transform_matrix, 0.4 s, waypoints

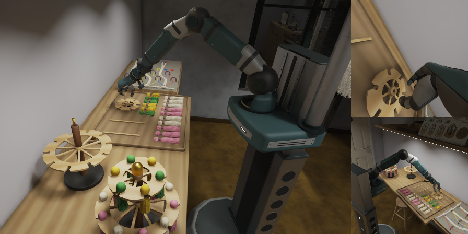R 563 -463 80, -10 -35 -93, 96 -28 0, 21, tips 15 22 124, 15 72 125, 6 44 74. Base. Camera 568 741 658, -20 -83 -51, -98 20 6
matrix: 0.258 0.961 -0.101 0.563 0.893 -0.277 -0.355 -0.463 -0.369 0.001 -0.929 0.080; gripper: 0.021; thumb: 0.015 0.022 0.124; index: 0.015 0.072 0.125; middle: 0.006 0.044 0.074
base: 0.000 0.000 0.000

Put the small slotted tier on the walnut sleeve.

matrix: 0.259 0.960 -0.104 0.560 0.891 -0.279 -0.359 -0.465 -0.374 0.000 -0.927 0.032
